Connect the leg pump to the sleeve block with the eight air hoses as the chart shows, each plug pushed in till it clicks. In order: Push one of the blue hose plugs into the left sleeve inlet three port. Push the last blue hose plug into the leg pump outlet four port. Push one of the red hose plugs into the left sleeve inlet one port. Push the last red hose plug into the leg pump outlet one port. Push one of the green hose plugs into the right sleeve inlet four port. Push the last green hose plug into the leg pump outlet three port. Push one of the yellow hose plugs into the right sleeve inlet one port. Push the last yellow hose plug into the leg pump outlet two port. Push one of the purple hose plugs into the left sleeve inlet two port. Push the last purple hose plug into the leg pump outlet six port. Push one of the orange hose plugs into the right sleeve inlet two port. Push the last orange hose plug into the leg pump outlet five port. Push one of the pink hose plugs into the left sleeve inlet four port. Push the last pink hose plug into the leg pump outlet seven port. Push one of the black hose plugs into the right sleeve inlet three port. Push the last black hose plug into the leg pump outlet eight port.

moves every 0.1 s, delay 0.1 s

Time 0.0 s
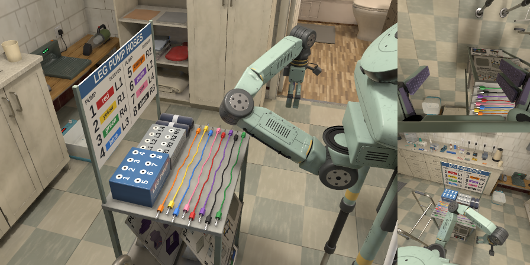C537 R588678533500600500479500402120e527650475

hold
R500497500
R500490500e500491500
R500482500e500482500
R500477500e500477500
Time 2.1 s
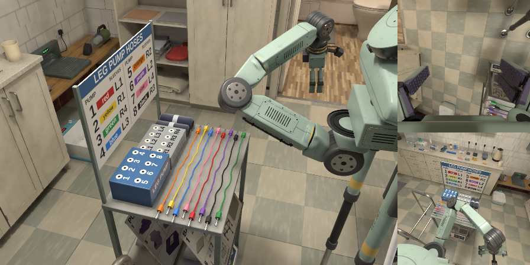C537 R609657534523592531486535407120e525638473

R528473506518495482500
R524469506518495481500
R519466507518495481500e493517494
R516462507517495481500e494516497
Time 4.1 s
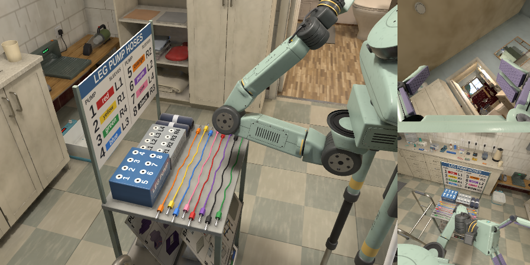C537 R612553514555434551581557486120e523666483

R471463459521508486500
R469467457522509486500
R468473456522509486500
R467479456522509487500
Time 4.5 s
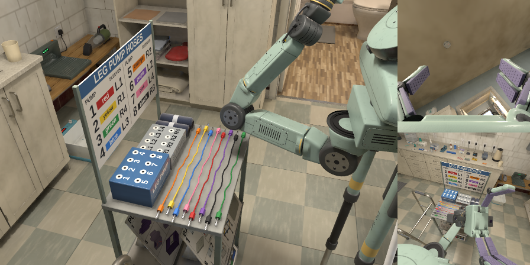C537 R599538495543412520590542491120e532671497

R467486456522508487500
R466492456522508487500e542506540
R465497457522509488500e546503539
R465502458523508488500
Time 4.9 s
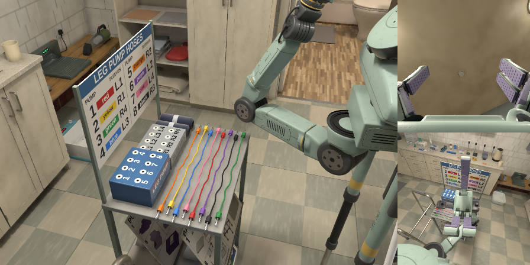C537 R584532476527405487595528491120e546674512

R465508458523508488500
R466514460523508489500
R464519461524509488500
R465523464523508488500
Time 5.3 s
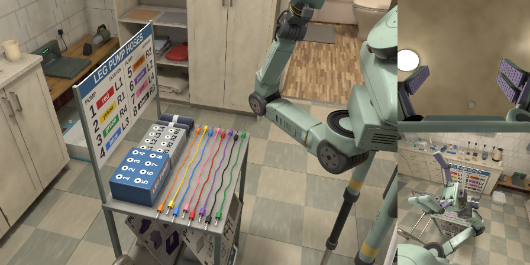C537 R569537457508412453598516486120e560674522

R466528466523508489500
R466533468524508489500
R467536473523507489500
R468539476524507489500
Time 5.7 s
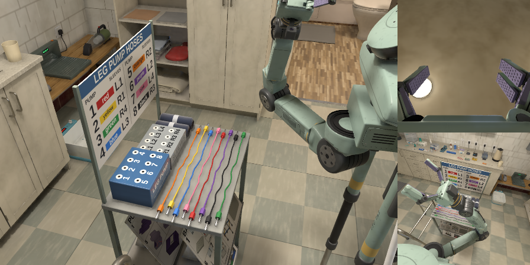C537 R554550443488433427598506479120e570672527

R469542479524507489500
R470545482524507489460
R472547488524507490460
R473549492524506490460e516489505
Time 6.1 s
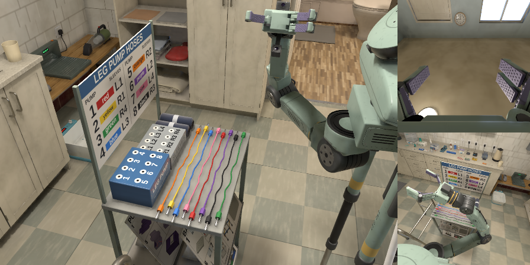C537 R541569435472464411595499470118e577670529

R474551496524506490460e518487505
R477550500524506491460e513487503
R479550505524505491460e512485502
R480551509525504491460e513483502
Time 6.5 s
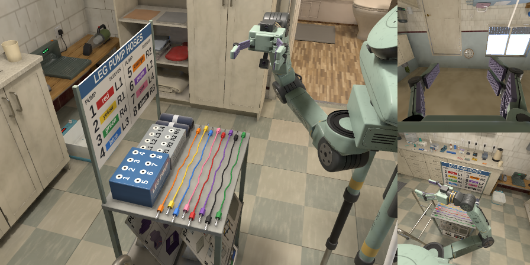C537 R530591434462501408592498462086e583666531

R483551514525504491460e511483501
R484549518525503491460e508483500
R485549523526502491460e507481499
R487546527525502491467e508482499
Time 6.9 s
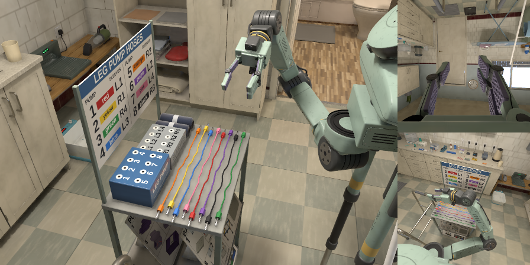C537 R522613441461540417590501457050e587660532

R490543531525501492500e506481498
R491543534525500491500e505482498
R492541537525499491500e503482497
R493538541525499491500e501482496
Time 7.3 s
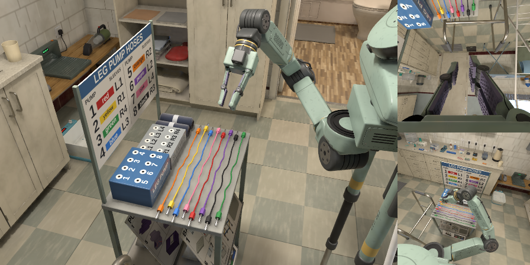C537 R518632455468571438591504458021e590653531

R493535544525498490500e501482496
R494533545524497490500e505475494
R495532547524497489500e508471493
R495531548524497489500e505473492
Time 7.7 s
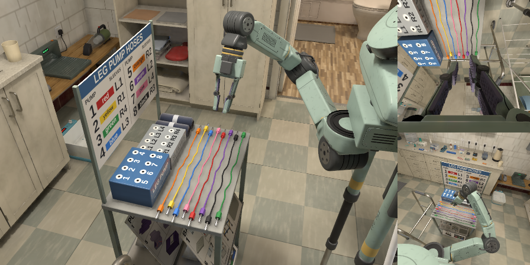C537 R516648475483593466593504463021e591645529

R495529549524497489500e505471490
R496529551524497489500e502474490
R498527550524497489500e497482492
R498527549524497489500e493489494
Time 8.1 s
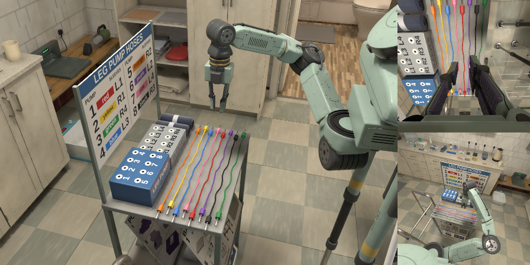C537 R515661496501600499595499468021e593634526

R498524544521497491500e493493495
R498519536518498492500e494494496
R499513525513498495500e495496497
R498509517509498497500
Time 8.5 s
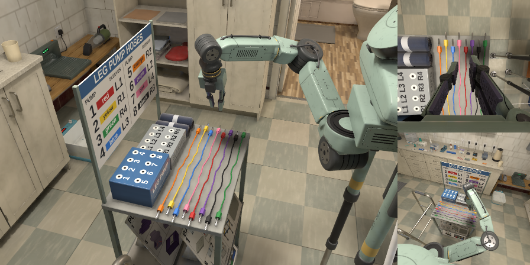C537 R515670514515595527595493471021e590631524

R498505507505499499500
hold
hold
R500500500
